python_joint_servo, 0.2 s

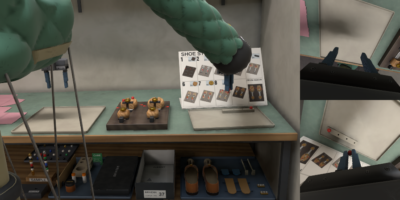R joints 43 28 -34 61 42 -90 130, 928 -398 121, 1 0 -100, -88 47 -1, 13. L joints 46 60 -72 114 62 -79 70, 626 325 173, 0 0 -100, 30 -95 0, 70. Torso joints 945. Base. Camera -509 -623 507, 88 38 -29, 38 -92 -5
right.servo_j([0.749, 0.492, -0.602, 1.072, 0.728, -1.569, 2.271])
right.gripper.move(0.013)
left.servo_j([0.808, 1.050, -1.263, 1.985, 1.083, -1.381, 1.227])
left.gripper.move(0.070)
torso.move(0.945)
base.move(0.000, 0.000, 0.000)

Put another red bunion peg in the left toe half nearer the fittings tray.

right.servo_j([0.729, 0.464, -0.616, 1.150, 0.714, -1.610, 2.349])
right.gripper.move(0.000)
left.servo_j([0.809, 1.049, -1.263, 1.984, 1.083, -1.381, 1.226])
